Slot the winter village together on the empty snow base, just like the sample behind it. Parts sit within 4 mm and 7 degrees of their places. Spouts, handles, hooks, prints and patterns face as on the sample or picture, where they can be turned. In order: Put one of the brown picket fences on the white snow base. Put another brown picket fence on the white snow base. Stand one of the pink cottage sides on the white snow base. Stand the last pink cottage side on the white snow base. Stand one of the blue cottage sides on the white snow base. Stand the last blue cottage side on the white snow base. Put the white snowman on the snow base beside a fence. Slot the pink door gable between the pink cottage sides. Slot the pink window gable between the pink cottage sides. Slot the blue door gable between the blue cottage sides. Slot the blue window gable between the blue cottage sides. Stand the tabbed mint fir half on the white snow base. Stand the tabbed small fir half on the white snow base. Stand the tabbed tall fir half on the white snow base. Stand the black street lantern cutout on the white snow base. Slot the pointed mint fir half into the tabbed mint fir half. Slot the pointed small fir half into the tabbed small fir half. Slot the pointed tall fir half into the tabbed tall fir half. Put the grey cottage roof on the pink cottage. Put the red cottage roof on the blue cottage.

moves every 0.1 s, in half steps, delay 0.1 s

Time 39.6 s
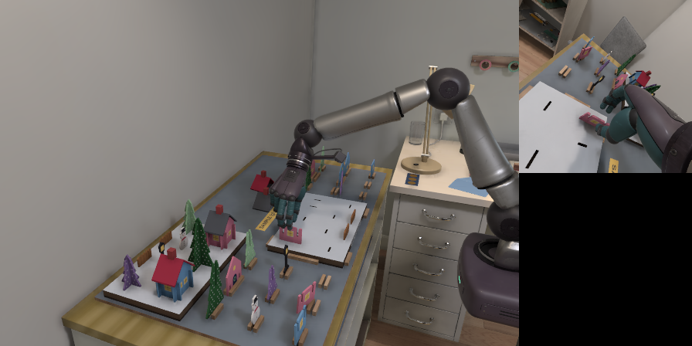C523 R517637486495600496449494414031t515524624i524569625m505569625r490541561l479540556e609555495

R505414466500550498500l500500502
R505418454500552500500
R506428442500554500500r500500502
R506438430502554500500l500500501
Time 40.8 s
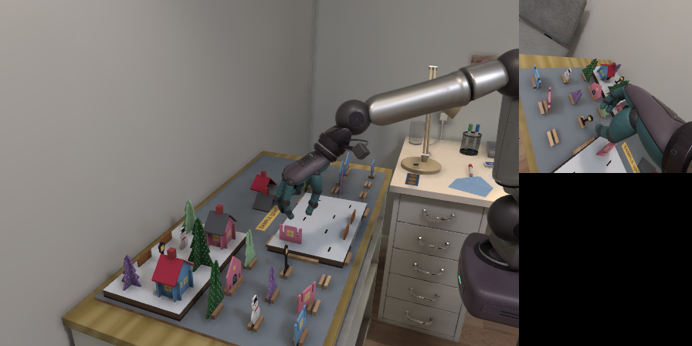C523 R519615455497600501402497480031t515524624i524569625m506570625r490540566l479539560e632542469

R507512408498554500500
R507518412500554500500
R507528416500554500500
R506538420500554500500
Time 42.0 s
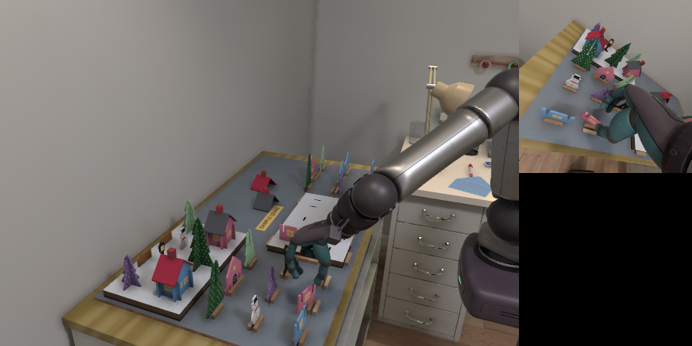C523 R520637426500600500421500561031t515524624i524569625m506570625r490540566l479539560e618548447

hold
hold
hold
hold
R502518502t500504500i500496500m500496500
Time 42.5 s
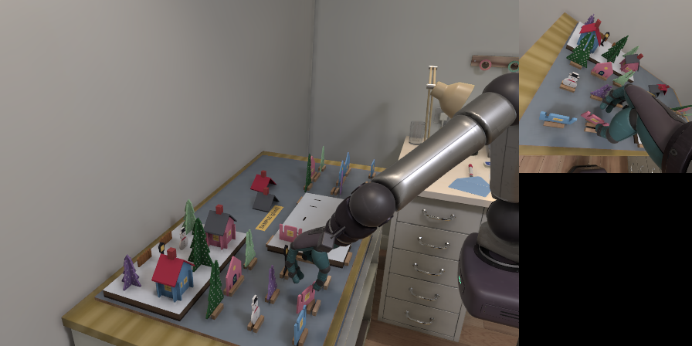C523 R520639426500600500425500566031t515524624i524569625m506570625r490540566l479539560e616550444

R502536504
R502546504t500504500i500496500
R502540502t500504500i500496500m500496500
R502524502i500496500
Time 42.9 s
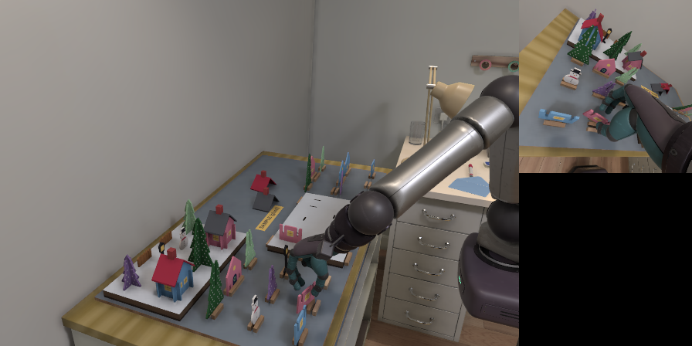C523 R520644426500600500425500566022t515528624i524565625m506566625r490540566l479539560e615550443

R502512502t500503500i500496500m500496500
Rt500503500i500496500m500496500
Rt500503500i500496500m500496500
Rt500504500i500496500m500496500
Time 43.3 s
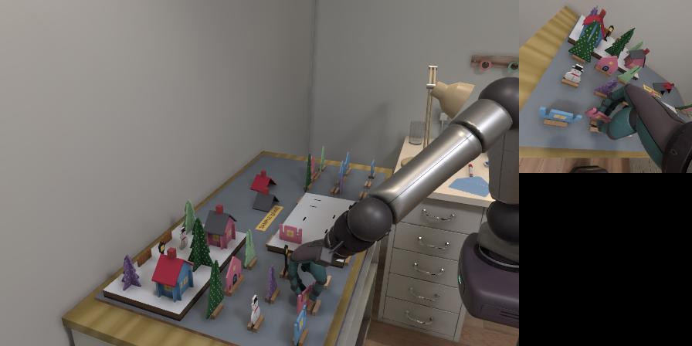C523 R520646426500600500425500566014t515532624i524560625m506561625r490540566l479539560e614551442

Rt500504500i500496500m500496500
Rt500504500i500496500m500496500
Rt500504500i500495500m500496500
Rt500504500i500495500m500496500
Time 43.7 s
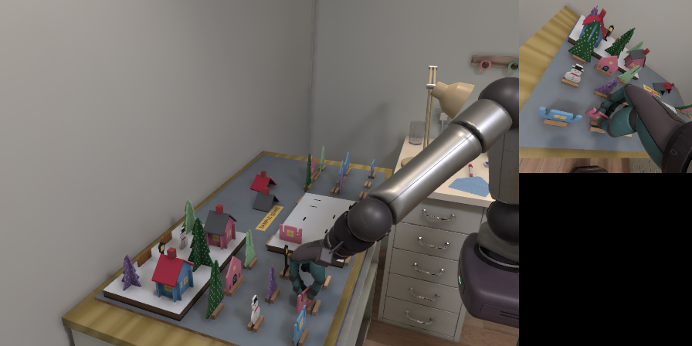C523 R520646426500600500425500566004t515537624i524555625m506556625r490540566l479539560e614551442

R502496500t500502500i500496500m500496500
R504482500t500503499i499499499m500499500
R504466500500502500500t501510496i498496498m499497498r500500499l500500498
R504440504500512502500t501516494i498494497m499495497r500500497
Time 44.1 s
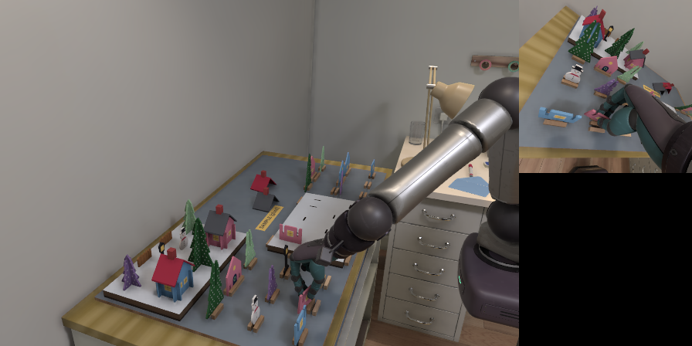C523 R520645426500600500425500566002t515537625i524553625m507554626r490540566l479539560e614551442

R504420510500526502500t502517494i498492497m499493496l501500497
R503402530500538502500r500500497
R504398554502544500500r500500497l501501497
R505406584502548500500i498491496m500493496
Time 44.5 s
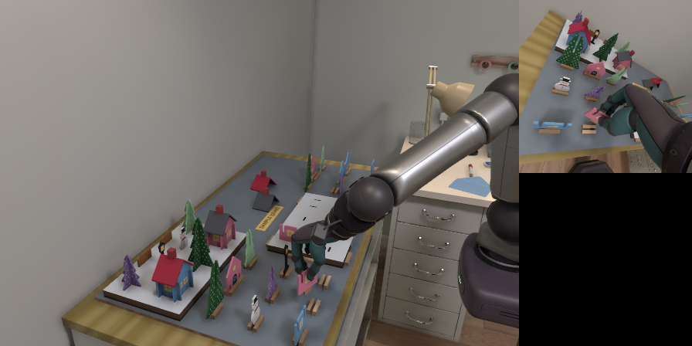C523 R520634428499600500434499575000t515539624i523553625m506554625r490540562l479539556e616550444

R507420606502550500500r500500497l500500498
R508440622502550502500r500500497l500500498
R508458630502550502500
R508474636502550502500
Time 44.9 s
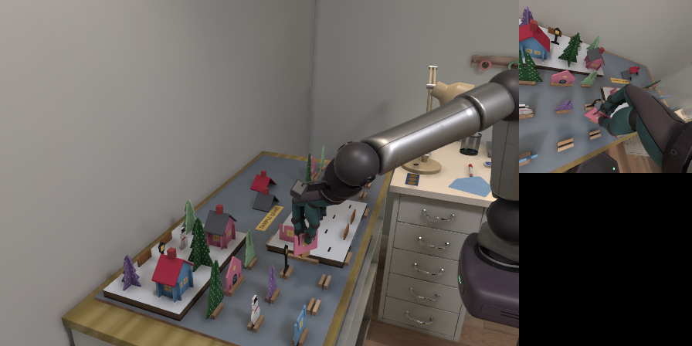C523 R521622444499600502456498590000t515539624i523553625m506554625r491540559l479539553e618548447

R506484638504550500500i498492497r499501498l500501498
R506494640504550500500
R506504640504550500500
R508514640502550500500t501515494r500502499l500501499
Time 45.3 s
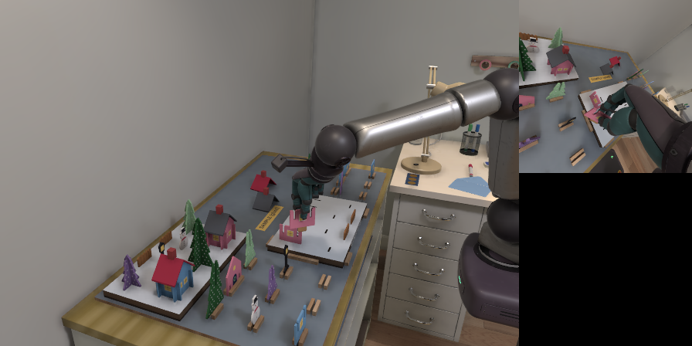C523 R521619466499600503481497598000t515540624i523553625m507554625r490541557l479541552e616548449

R508524638502550500500
R508540630502550500500
R506556620504550500500
R505570596504550500500
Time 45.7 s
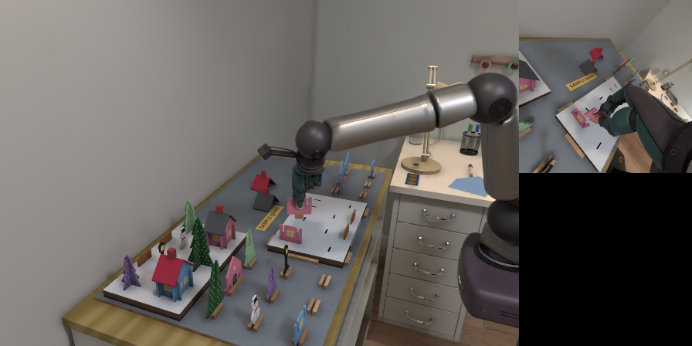C523 R522624487501600504508496600000t515540624i523553625m507554625r490542556l478541551e609551452

R504578572504548500500
R505574544502544500500
R503562524502538500500
R504540510
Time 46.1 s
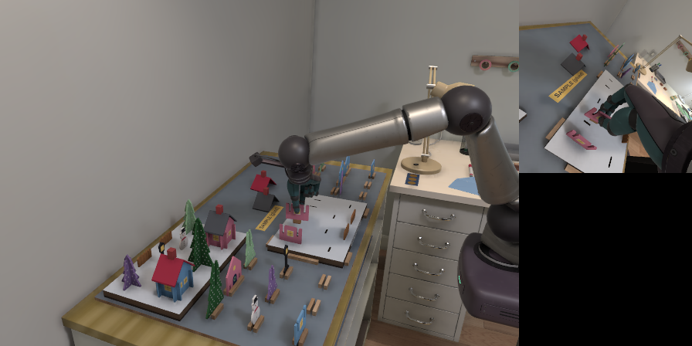C523 R522635498502600506533494594000t515540624i523553625m507554625r490542556l478541551e599557453

hold
R504506502500506500500
hold
R502500500
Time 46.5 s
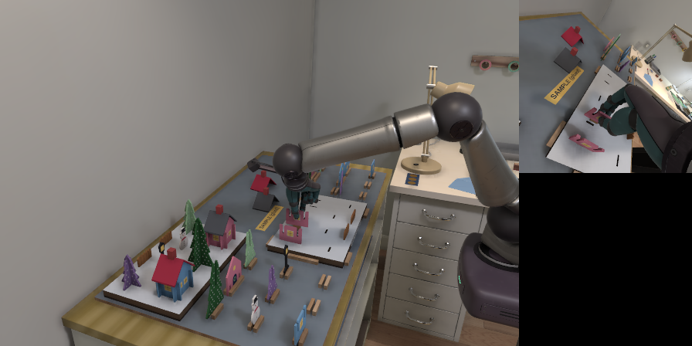C523 R522639498503600506541494591000t515540624i523553625m507554625r490542556l478541551e595560452

hold
hold
R500504498500504500500
R500508498498506502500
R500510498498506502500
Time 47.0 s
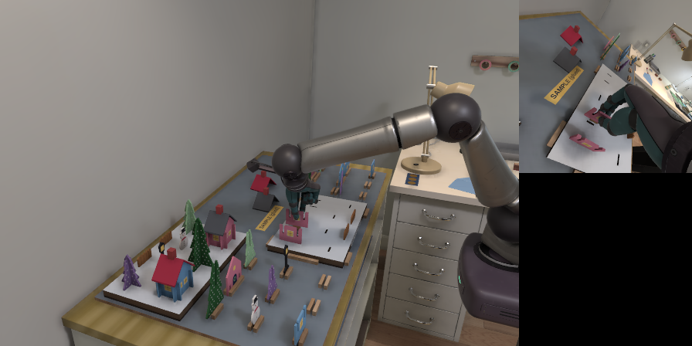C523 R522640498503600506542494591000t515540624i523553625m507554625r490542556l478541551e594561452

R502512500
R502512500
R502514500
R502510500
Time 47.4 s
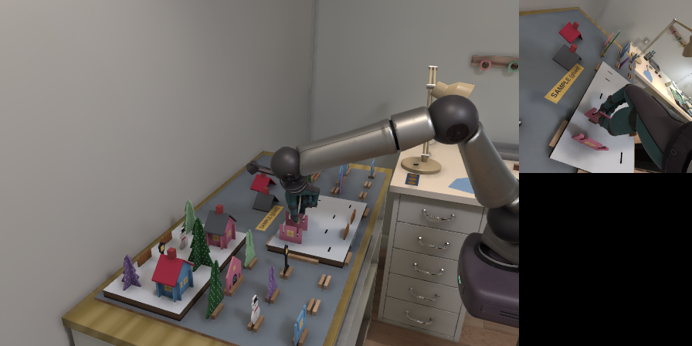C523 R522642498502600505544495590000t515540624i523553625m507554625r490542556l478541551e593562452

R502506500
hold
hold
hold
R502508502
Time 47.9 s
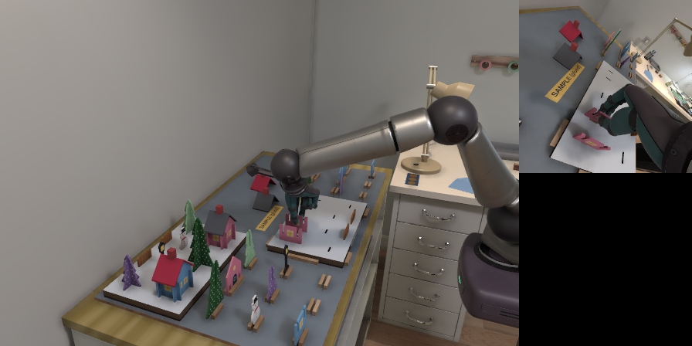C523 R522643498502600505544495590000t515540624i523553625m507554625r490542556l478541551e593562452

R502516502
R504524502
R504526502
R504520500
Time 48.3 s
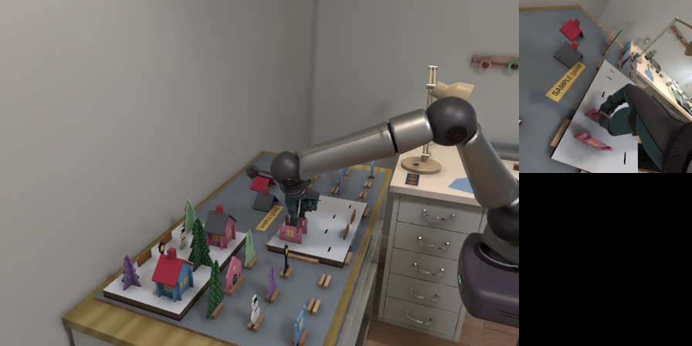C523 R522645498502600505544495590000t515540624i523553625m507554624r490542556l478541551e592562452

hold
hold
hold
hold
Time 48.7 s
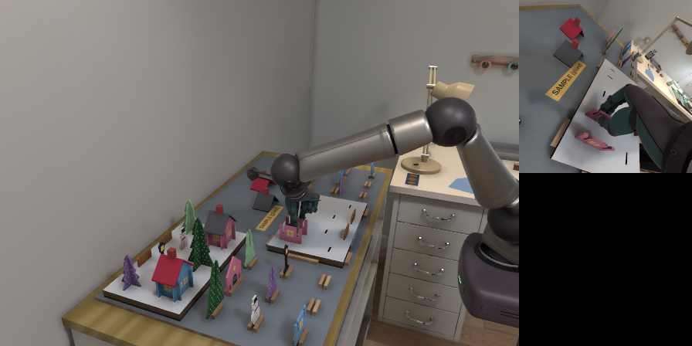C523 R522646498502600505544495590000t515540624i523553625m506554624r490542556l478541551e592563452

hold
R502506500t501507498i499496499m499496499
R502502500t501500500i500499500m500499500
R502500500t500498500i500502500m500502500
R502494500t500496500i500504500m500504500
R502480500t500490500i501512500m500511500r500499502l500499501
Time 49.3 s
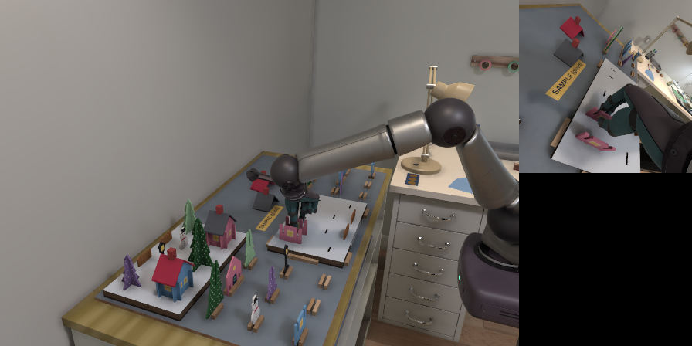C523 R522646498502600505544495590003t515537624i523555626m506555624r490542556l478541551e592563452

R502462500t500486500i500516499m500514500r500497503l500498505
R502438498500490500500t500489501i500512500m500511501r500498506l500499504
R502418488500478500500t500495500i500505500m500505501
R501408466500466500500r500500503l501500502
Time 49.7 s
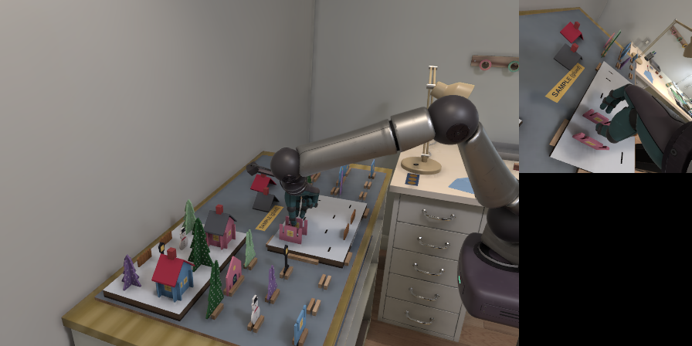C523 R522640498502600505542495591030t515525624i524570625m506569625r490540561l478540555e593562452

R500406440498458500500r500500502
R497418414498452500500r500500502l500500502
R495434398498450500500t500499500r500500502l500500502
R494450384498448502500r500500502
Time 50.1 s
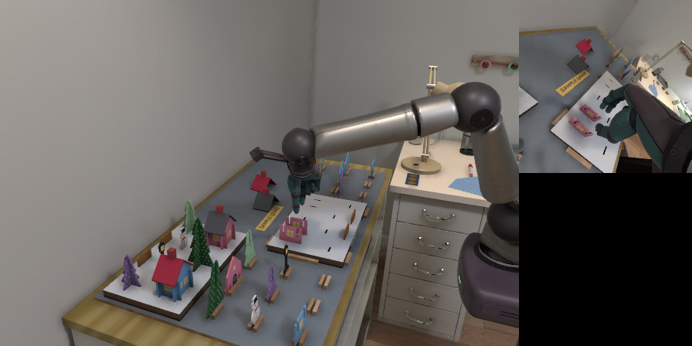C523 R521627488501600504521496598030t515525624i524569625m506569625r490540564l478540557e602555451

R494464378498448502500r500500502l500500502
R494474374498448500500
R494482372498450500500
R492488372498450500500l501499501
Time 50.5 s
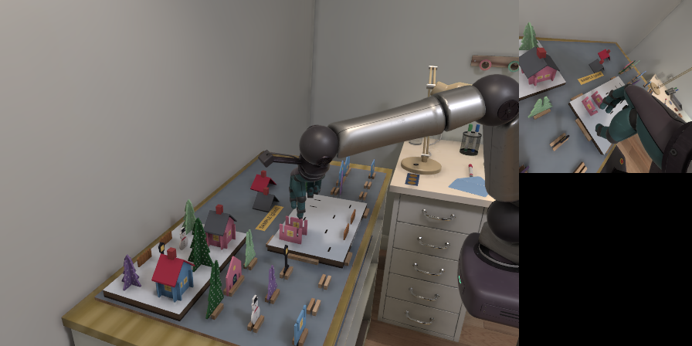C523 R520621469500600504493496600030t515524624i524569625m506569625r490540566l478540559e610551448

R492492372498450500500
R492496370498450500500
R494500370498448500500
R494506370498448500500
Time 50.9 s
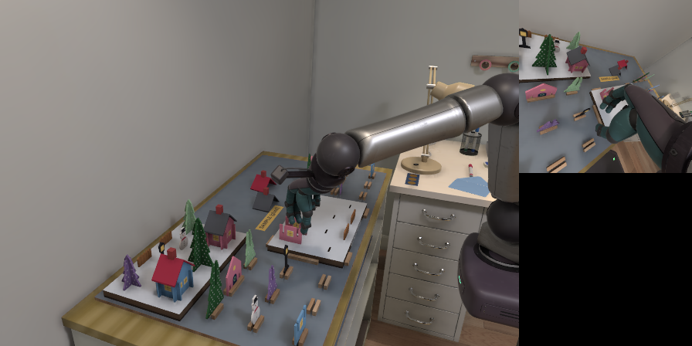C523 R518620449499600503467497594030t515524624i524569625m506569625r490540566l479539560e614550446

R494510372498448500500
R492516374498450500500
R492522374498450500500
R494534378498450500500
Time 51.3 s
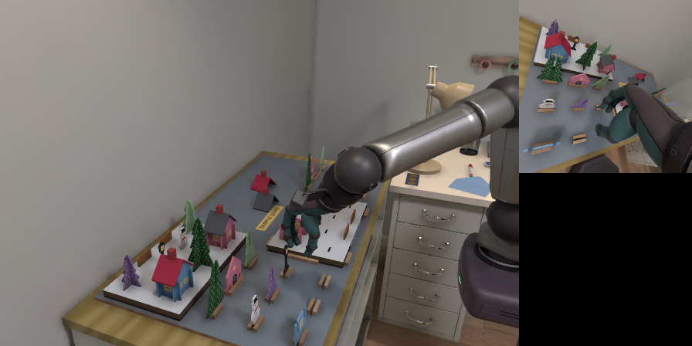C523 R517622429499600502442498582030t515524624i524569625m506569625r490540566l479539560e615550443

R494546384498448500500
R495562400498448498500
R497570420498448498500
R500568448498450498500
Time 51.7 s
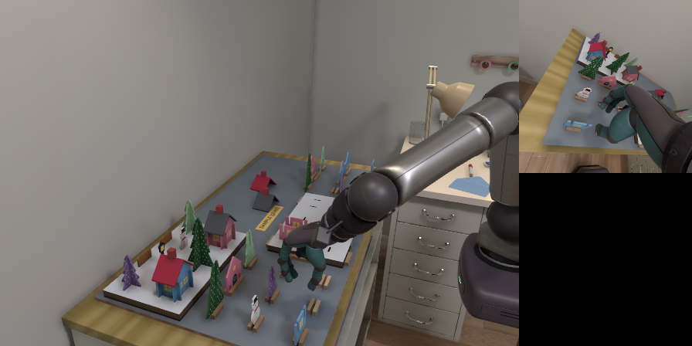C523 R515630412500600501422499563030t515524624i524569625m506569625r490540566l479539560e613553439

R501558472498452500500
R502538488498464500500
R504520496
hold
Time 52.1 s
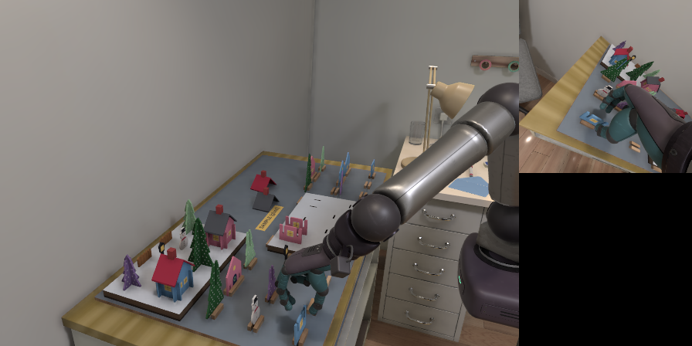C523 R515638406500600501410500543030t515524624i524569625m506569625r490540566l479539560e612553439

hold
hold
hold
R500518502t500504500i500495500m500495500
R498534504
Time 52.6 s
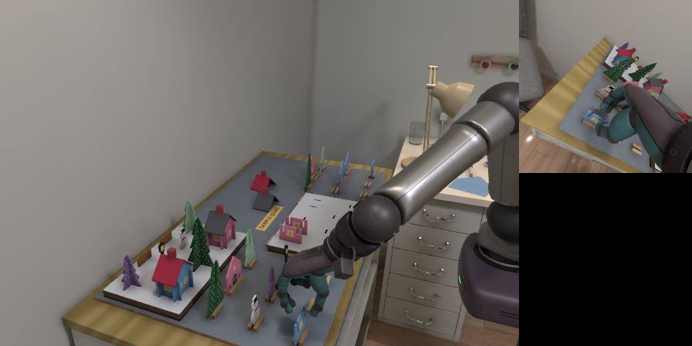C523 R515639406500600500409500541030t515524624i524569625m506569625r490540566l479539560e612553440

R498544504i500495500m500495500
R498538504t500503501i500494500m500494500
R500524502t500503501i500495500m500495500
Rt500504500i500494500m500494500
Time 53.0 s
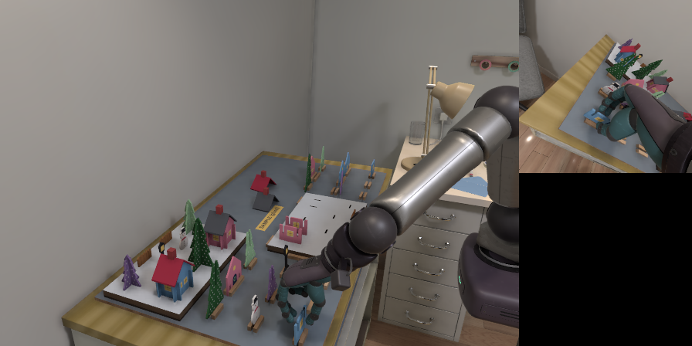C523 R514645407500600500409500541019t515528625i524562626m506562626r490540566l479539560e610554438

Rt500506500i500494500m500494500
Rt500506500i500494500m500494500
Rt500505500i500494500m500494500
Rt500506500i500495500m500495500
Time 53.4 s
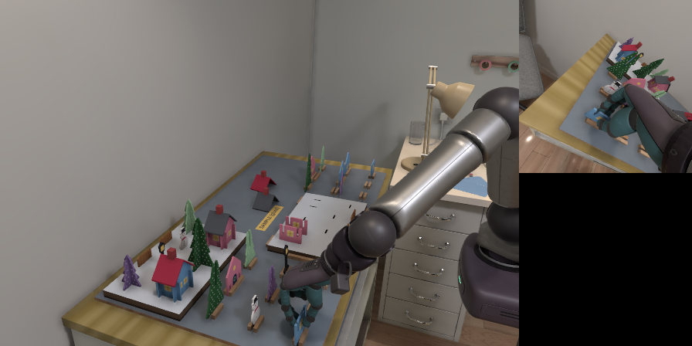C523 R514646407500600500409500541005t515535625i524555626m506555626r490540566l479539560e610555438

Rt500506500
Rt500505498i499497498m500498498
Rt501511495i498494497m499495496r500501498l500501498
R504496500t502517493i497492496m499492495r500500497l501500497
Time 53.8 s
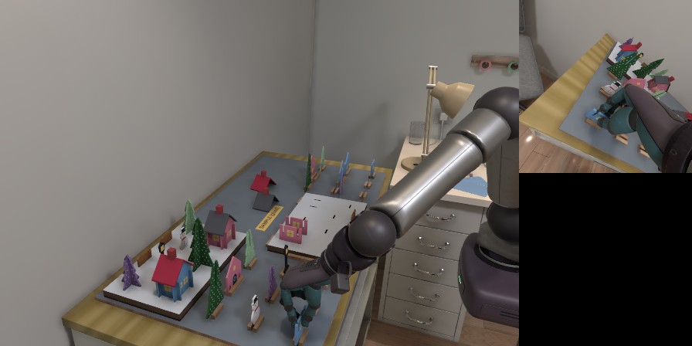C523 R514646407500600500409500541001t515537625i524552626m507553626r490540566l479539560e610555438

R504482500t502518493i498492497l501500497
R506466502500502500500t502517494r500500497l501500497
R508442510500510502500r500500497
R509426524500522502500t502516494r500500497l500500498
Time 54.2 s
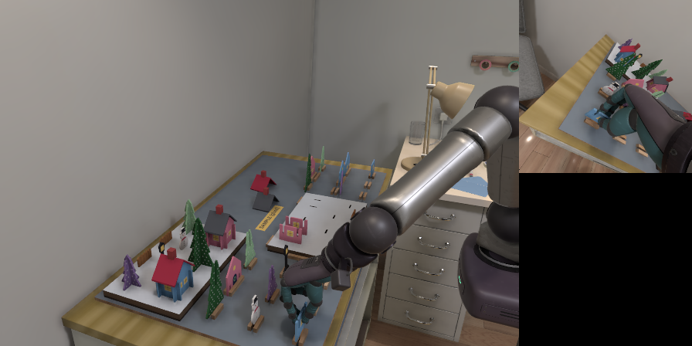C523 R515644407500600500409500541000t515538624i524552625m506552625r490540562l479539556e610554438

R514420554500532502500m499492496r500500497l500500498
R519422587500538502500
R524436615502542500500r500501497l500501498
R528448631502544500500
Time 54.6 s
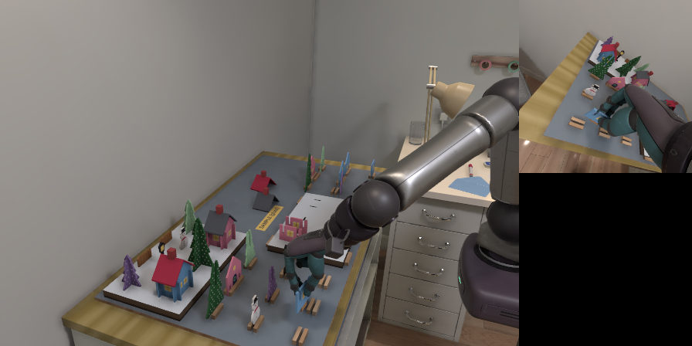C523 R516632415499600500417499555000t515538624i524552625m506552625r491540559l479539554e615551441

R530462639502544500500
R530472643502544500500r499501499l500501499
R531478645502544500500
R531484647502544502500
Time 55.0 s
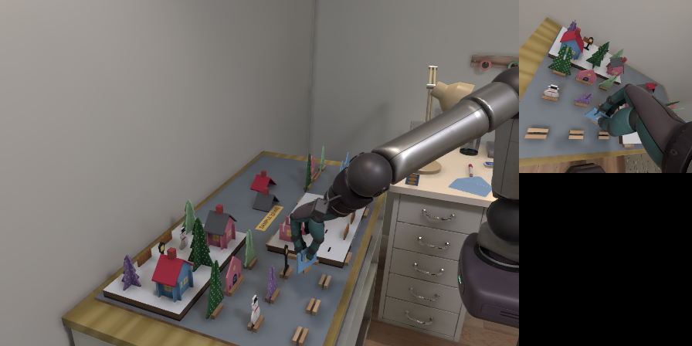C523 R520626436499600501432499573000t515538624i524552625m506552625r490541557l479541552e620547447

R531488645502542502500r500501499l500501499
R529490647502544502500
R529494645502544500500
R529496645502544500500
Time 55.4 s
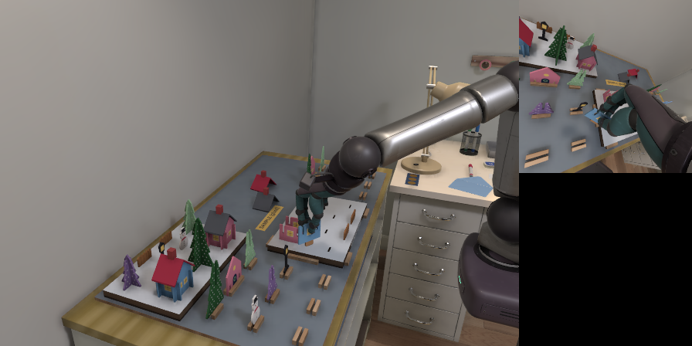C523 R525625459498600502451497587000t515538624i524552625m506552625r490542556l478542551e624545452

R531498647502544500500
R531498647502542500500
R531500647502542500500
R531504647502544500500
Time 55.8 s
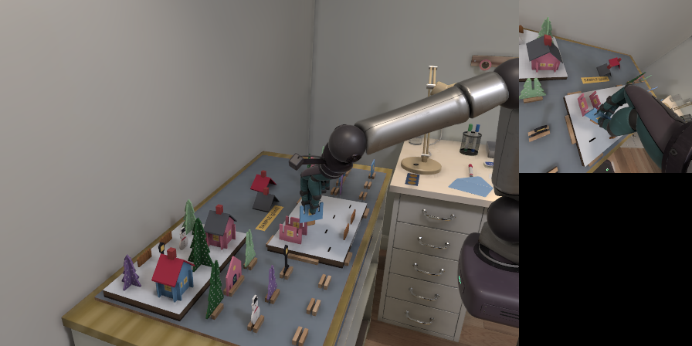C523 R529624481499600503472497596000t515538624i524552625m506552625r490542556l478542551e624544455

R531506645502544500500
R531510645502544500500
R531512647502544500500
R531516645502544500500
